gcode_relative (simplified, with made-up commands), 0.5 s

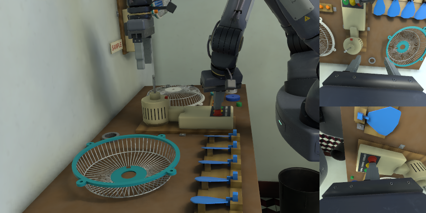R 363 49 86, 15 -37 -92, 93 36 1, 0. L 561 129 242, 0 0 -100, 0 100 0, 70. Base. Camera 311 1009 407, 23 -92 -31, -97 -21 -8

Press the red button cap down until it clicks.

T1 G91 G1 X0.0 Y-2.8 Z-12.6 A-0.3 B0.5 C0.0 S0.1
T2 G91 G1 X-0.3 Y0.0 Z0.2
